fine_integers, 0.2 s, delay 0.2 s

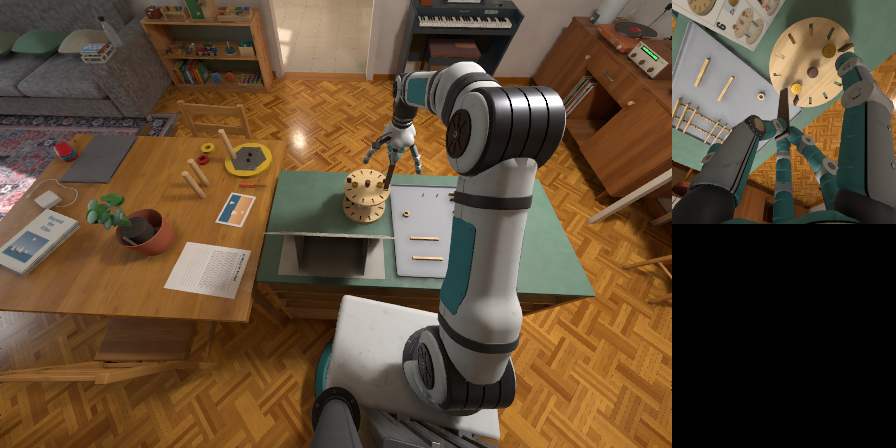R 666 135 319, 2 -3 -100, 100 -8 3, 3, tips 0 -9 146, 89 -29 145, 5 8 146, -6 8 147, -90 -29 145. Base. Camera 10 202 935, 50 10 -86, 20 -98 0
66594,13517,31914,22810,21026,-63,326,0,-892,14611,8949,-2947,14469,539,805,14629,-650,796,14722,-8954,-2861,14530,0,0,0

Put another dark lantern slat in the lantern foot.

66653,13527,30883,22806,21017,-50,0,-100,319,13890,8959,-2945,14462,-258,-322,13796,47,-4,14126,-8950,-2853,14536,-2,4,0
